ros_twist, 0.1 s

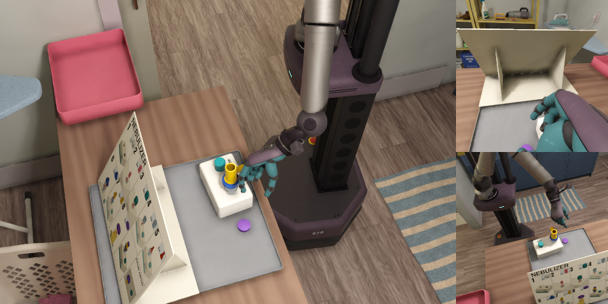R 334 490 195, 19 50 -84, 95 -32 2, 31, tips 15 15 124, 15 78 125, 6 44 74, -10 40 66, -21 39 60. Base. Camera 488 1184 1345, -7 -58 -81, -99 13 -1

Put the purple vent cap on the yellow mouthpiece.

twist: {linear: {x: -0.005, y: 0.006, z: -0.062}, angular: {x: 0.03, y: 0.03, z: -0.70}}
gripper: {position: 0.031}
thumb: {thumb_x: 0.000, thumb_y: 0.000, thumb_z: 0.000}
index: {index_x: 0.000, index_y: 0.000, index_z: 0.000}
middle: {middle_x: 0.000, middle_y: 0.000, middle_z: 0.000}
ring: {ring_x: 0.000, ring_y: 0.000, ring_z: 0.000}
little: {little_x: 0.000, little_y: 0.000, little_z: 0.000}
cmd_vel: {linear: {x: 0.000, y: 0.000}, angular: {z: 0.00}}
